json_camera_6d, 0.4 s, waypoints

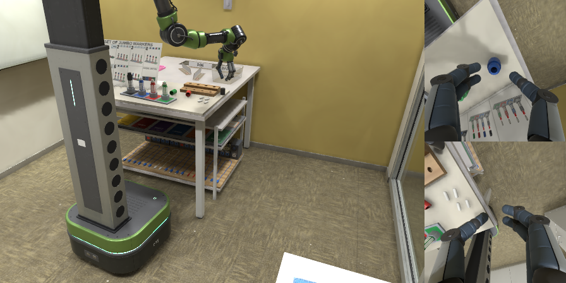R 69 -347 1805, -2 90 45, 75 31 -59, 24, tips 0 -21 145, 12 20 147, -12 20 147. L -762 -400 2116, -2 90 44, -52 -39 76, 49, tips 0 34 145, 12 -33 146, -12 -33 146. Base. Camera 1437, 2 -89 -45
{"right": {"position": [0.069, -0.347, 1.805], "rotation": [0.667, -0.323, 0.672, 0.745, 0.307, -0.592], "gripper": 0.024, "thumb": [0.000, -0.021, 0.145], "index": [0.012, 0.020, 0.147], "middle": [-0.012, 0.020, 0.147]}, "left": {"position": [-0.762, -0.400, 2.116], "rotation": [-0.852, 0.217, -0.476, -0.523, -0.387, 0.760], "gripper": 0.049, "thumb": [0.000, 0.034, 0.145], "index": [0.012, -0.033, 0.146], "middle": [-0.012, -0.033, 0.146]}, "base": [0.000, 0.000, 0.000]}

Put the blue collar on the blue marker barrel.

{"right": {"position": [0.069, -0.347, 1.805], "rotation": [0.667, -0.323, 0.672, 0.745, 0.307, -0.592], "gripper": 0.024, "thumb": [0.000, -0.021, 0.145], "index": [0.012, 0.020, 0.146], "middle": [-0.012, 0.020, 0.147]}, "left": {"position": [-0.762, -0.370, 2.131], "rotation": [-0.852, 0.222, -0.474, -0.522, -0.392, 0.757], "gripper": 0.038, "thumb": [0.000, 0.027, 0.145], "index": [0.012, -0.025, 0.146], "middle": [-0.012, -0.027, 0.146]}, "base": [0.000, 0.000, 0.000]}
